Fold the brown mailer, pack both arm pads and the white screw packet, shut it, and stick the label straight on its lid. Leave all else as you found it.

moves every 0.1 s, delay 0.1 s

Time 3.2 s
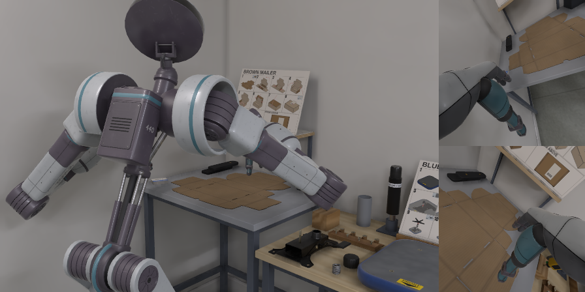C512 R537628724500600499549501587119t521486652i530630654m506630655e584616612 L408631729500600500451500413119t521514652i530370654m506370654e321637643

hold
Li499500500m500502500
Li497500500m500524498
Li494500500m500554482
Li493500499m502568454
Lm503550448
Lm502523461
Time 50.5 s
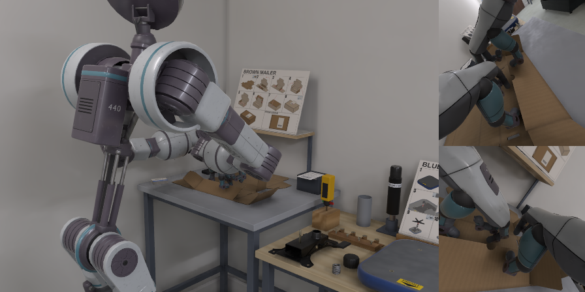C512 R515654741523597513586474544032t524523634i524595639m509554593e531595621 L498659761508599509422501563039t522481643i522399644m508445593e391605708

R512536506 Lt502502501
Li501505501
R513528505t502494507e496503501
R512518503500502496500t502493508e500501500 Lt504502502
R510509501t502492508e502500499 Li501505501
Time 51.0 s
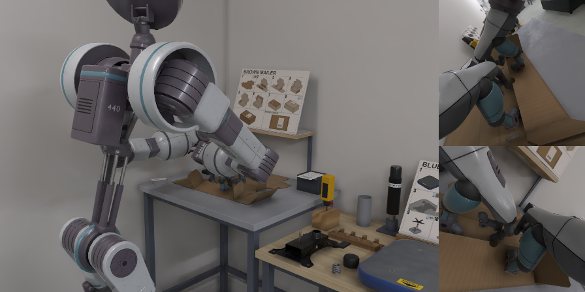C512 R514657741521597512586476544028t522527630i524595639m509554593e530596621 L498659761508599508422501563039t520482643i522400644m508445593e392605708

R507501500t499493508e503499499 Lt505502502
R503495498499501497500t497493506e504498499
R497491495t496494504e505498498 Lt504501501
R490489489499500499500t496495502e506499496 Li500505501
R483488482499500501500t497498501e506501493
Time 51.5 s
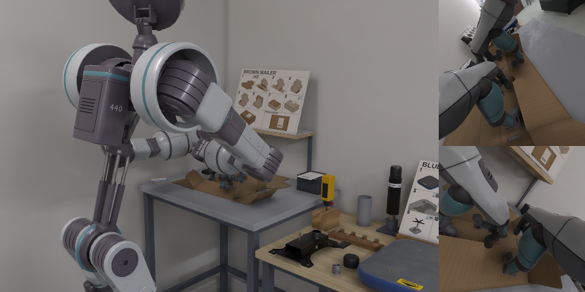C512 R515653739523597512587474543035t523520637i524595639m509554593e533596620 L498659761508599508423501564039t522483643i523401644m508445593e391605708

R481488476498500502500t496500501e507504490
R483488473t499502500e508504488 Lt503500501i499505501
R489489470498501501500t502503499e512504486
R496488468t504503499
R504490466498501501500
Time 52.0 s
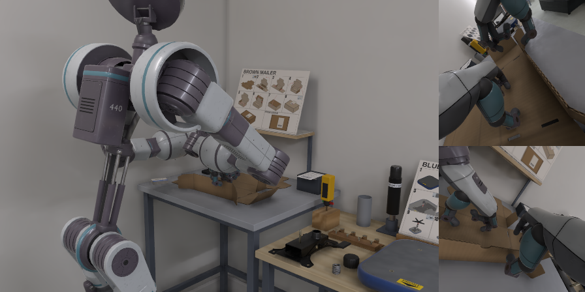C512 R506644725521597511587476543035t520519638i524595639m509554593e538597615 L498659761508599508423501564038t523482643i522402644m508445593e391605708

R508489466498502501500 Li500505502
R509490465e519500478 Lt502500501
R509490465498502500500e519499479
R508493474e514499483 Lt502499501
R504499488e506501492 L499527500
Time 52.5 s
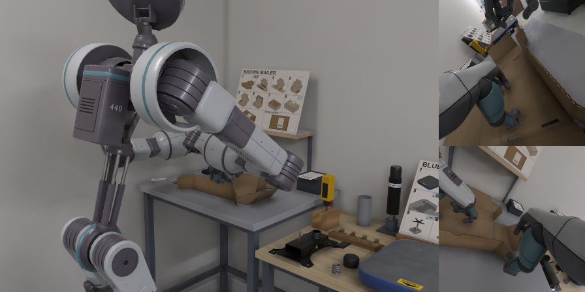C512 R509636706521597510588476541033t523521638i524595639m509554593e548598603 L498659761508599508423502564038t523483643i522402645m508445593e391605708

Li500504501
Lt502498501
hold
Li500504501
hold
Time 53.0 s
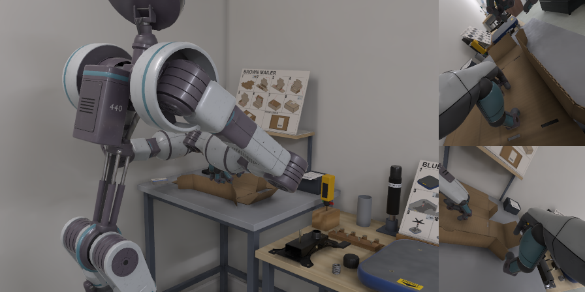C512 R510635702521597509588477540033t523521638i524595639m509554593e550598601 L498659761509599508423502564038t523482643i522402645m508445593e391605708

R501505504 Lt502498501
Li500503501
hold
R501503504 Lt502497501
hold
Ri500500501
Rt501497503i500504505m500500505
Rt502488511i501515513m499504524
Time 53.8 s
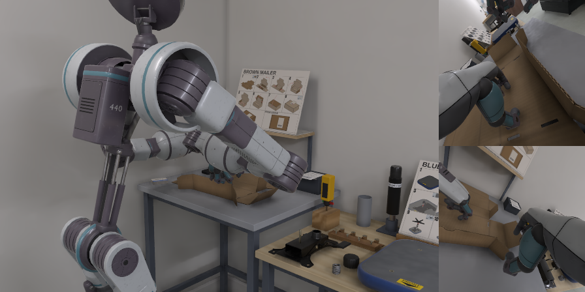C512 R509635702521597509588477540033t523521638i524595639m509554593e549598601 L498659761508599508423502563038t522482643i522402645m508445593e391605708

Rt499476515i503527514m497529550
Rt497471511i504525510m497566555
Rt498478504i506514503m498564536
Rt500488500i504504501m500545512
Rt500495499i503504499m501522500
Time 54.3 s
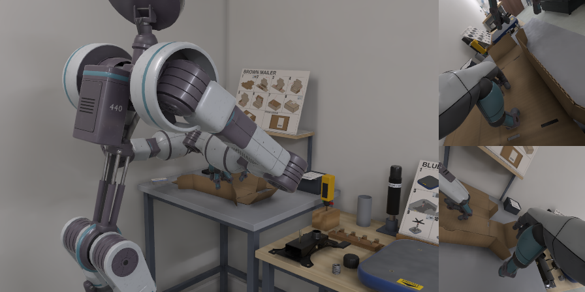C512 R509635702521597509588477540105t522491653i527625655m505608654e549598601 L498659761508599508423502563038t522482643i522402645m508445593e391605708

Lt501497500
Ri500503499
R499504502500500501500t499502501i500496501m500497500 Lt501497501
R485508495499499503500t499506501i500492501m500494500 Lt501497501
R469513487497498505500t500507501e488513499
